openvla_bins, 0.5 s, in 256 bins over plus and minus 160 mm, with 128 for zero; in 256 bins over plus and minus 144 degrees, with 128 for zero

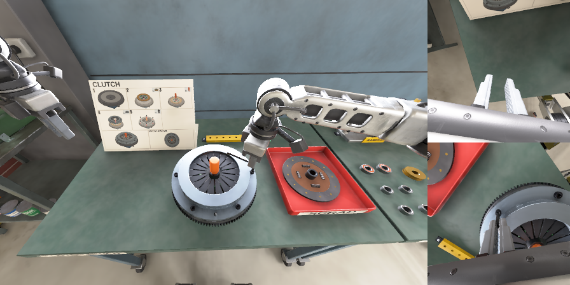R 117 60 431, -1 71 70, -53 60 -61, 5. L -418 -27 397, 0 71 70, 94 24 -25, 24. Base. Head 0 45. Camera 495, 0 -71 -71

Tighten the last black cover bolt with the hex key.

128 130 130 128 130 130 0 128 128 128 128 128 128 55 128 128 128 128 128
